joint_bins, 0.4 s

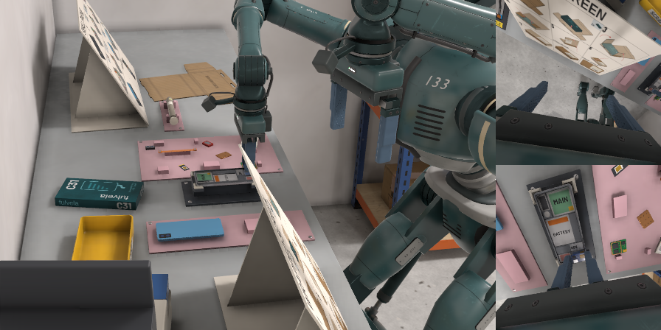R joints 116 45 -115 117 -77 77 -98, 397 -178 843, 0 -1 -100, -27 -96 1, 25. L joints 149 39 -125 80 -50 105 -148, 442 273 1113, 0 0 -100, 0 -100 0, 110. Torso joints 248. Base. Camera 1015 1062 1570, -39 -79 -47, -90 43 2

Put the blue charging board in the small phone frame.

126 128 128 128 126 127 128 50 128 128 128 128 128 128 128 255 128 128 128 128
